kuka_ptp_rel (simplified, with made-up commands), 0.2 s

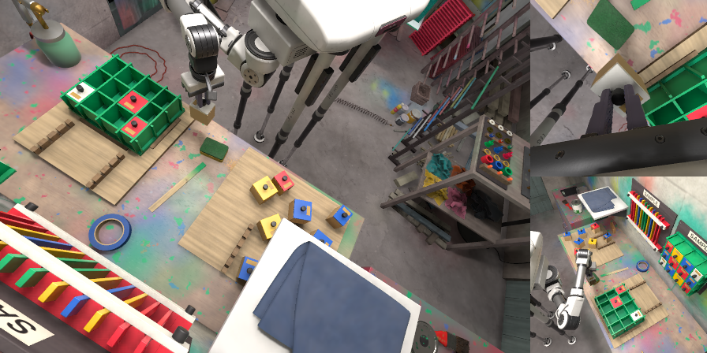R joints 67 106 -51 136 -50 102 -7, 487 35 1092, 0 0 -100, 100 -6 0, 16. Torso joints 615. Base. Camera 748 466 1753, -38 -16 -91, -78 59 22

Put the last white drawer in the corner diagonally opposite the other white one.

PTP_REL {A1 2.16, A2 0.30, A3 -0.41, A4 -1.16, A5 -0.42, A6 0.81, A7 -11.61}
GRIP(0.5)
SET_torso({t1 -1.0})
